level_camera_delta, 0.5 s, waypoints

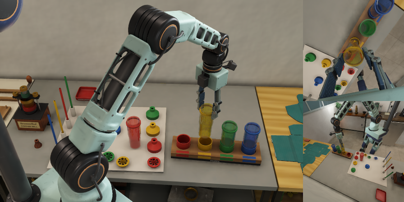R 182 832 953, -1 100 0, 64 1 -77, 57. Base. Camera 1058, -2 64 77, 100 3 0

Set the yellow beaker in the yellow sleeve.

R504516498500500499495 B500500500
